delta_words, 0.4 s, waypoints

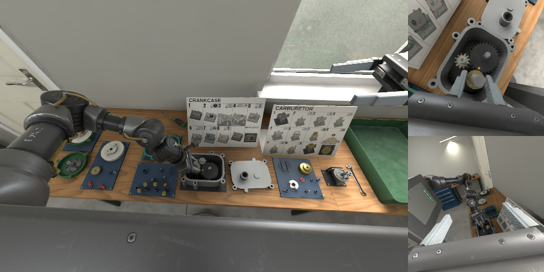R 309 202 275, -96 24 15, 18 8 98, 110. L -37 639 267, 46 88 9, 25 -3 -97, 38. Base. Head 3 56. Camera 750, 0 83 56, 100 0 0

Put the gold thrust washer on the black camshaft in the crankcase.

L right 1 down 11 close 5 B500500500 E500500
